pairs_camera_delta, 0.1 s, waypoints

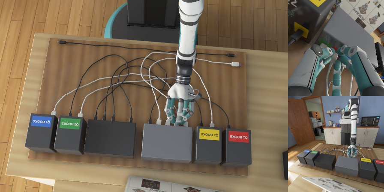R 134 96 1380, -11 98 19, -93 -16 32, 21, tips 0 -18 146, 16 -6 147, 11 14 146, -9 17 147, -17 -8 147. Base. Camera 1412, 0 -31 -95

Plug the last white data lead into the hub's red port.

position x=+0 y=+5 z=-3 rotation rx=-1.9 ry=-0.1 rz=+0.0 grip=+1 thumb thumb_x=+0 thumb_y=+0 thumb_z=+1 index index_x=+0 index_y=+0 index_z=+0 middle middle_x=+0 middle_y=+0 middle_z=+0 ring ring_x=-5 ring_y=-39 ring_z=-22 little little_x=+21 little_y=+35 little_z=-23 | base forward=+0 left=+0 turn_left=+0.0
